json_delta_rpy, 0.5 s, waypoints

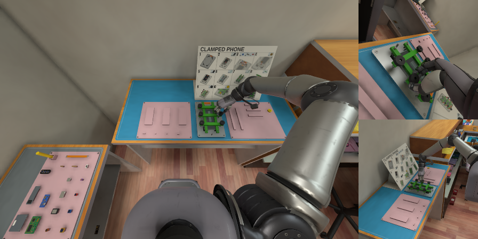R 489 -228 55, -3 0 -100, -16 99 0, 18, tips 12 23 104, 20 54 105, 5 53 105, -9 36 47. Base. Head 0 59. Camera 120 -1 602, 51 0 -86, 0 -100 0

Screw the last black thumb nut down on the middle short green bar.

{"arm": {"position": {"x": -0.8, "y": -0.4, "z": 0.2}, "rotation": {"roll": -1.6, "pitch": -1.4, "yaw": -70.5}, "grip": 0.04, "thumb": {"thumb_x": 2.6, "thumb_y": 16.6, "thumb_z": -5.1}, "index": {"index_x": -1.3, "index_y": -8.1, "index_z": -2.3}, "middle": {"middle_x": -0.5, "middle_y": -5.1, "middle_z": -2.2}, "ring": {"ring_x": 0.0, "ring_y": 0.1, "ring_z": 0.0}}, "base": {"forward": 0.1, "left": 0.0, "turn_left": 0.0}}
